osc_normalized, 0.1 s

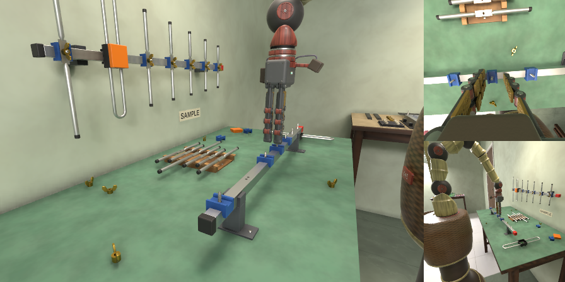R 510 65 113, 0 0 -100, -14 -99 0, 42. Base. Camera 427 669 246, 39 -88 -26, -92 -40 0

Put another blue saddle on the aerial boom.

[0.090, -0.099, 0.006, -0.011, -0.006, -0.146, 0.37, 0.000, 0.000, 0.000]
